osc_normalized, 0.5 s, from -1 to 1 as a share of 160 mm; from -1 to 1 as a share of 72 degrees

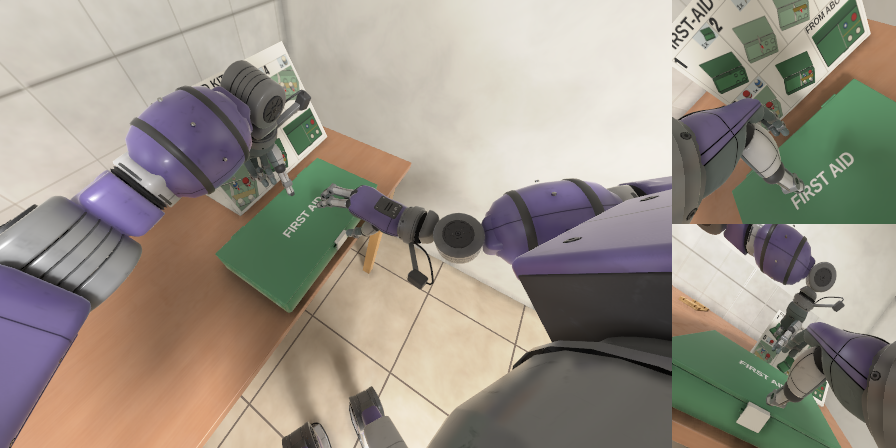R 401 -165 136, 54 33 -77, 66 41 63, 72, tips 16 10 126, 24 97 125, 7 97 125, -10 40 66. L 547 -77 139, -30 -12 -94, -88 -34 33, 74, tips 15 3 124, 23 -81 127, 7 -91 126, -10 -40 66. Base. Head -25 55. Camera 135 -31 544, 52 -24 -82, -42 -91 0

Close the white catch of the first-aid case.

[-0.085, -0.050, 0.235, 0.000, 0.000, 0.000, -0.77, -0.005, -0.055, -0.008, 0.000, 0.000, 0.000, 0.000, 0.000, 0.000, 0.000, 0.000, 0.000, -0.013, -0.008, 0.252, 0.000, 0.000, 0.000, -0.76, 0.000, 0.000, 0.000, 0.004, -0.062, -0.008, 0.000, -0.007, -0.001, 0.000, 0.000, 0.000, 0.000, 0.000, 0.000, 0.000, 0.000]
